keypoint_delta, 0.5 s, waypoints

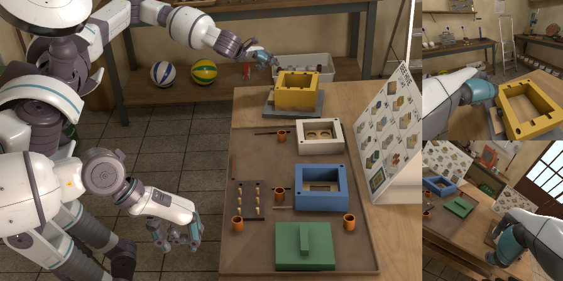R -149 773 732, -1 100 0, 100 1 -9, 21, tips 21 29 153, 23 86 155, 9 55 93. L 136 917 1736, 47 87 -13, -27 1 -96, 0, tips 47 -99 117, 40 -139 148, 8 -49 89. Base. Camera 1054, -6 57 82, 99 10 0

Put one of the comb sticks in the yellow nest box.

R500500500504500500496500500t500500500i500500500m500500500 L491495485498500496500500496t498503501i500503501m500499491 B500500500
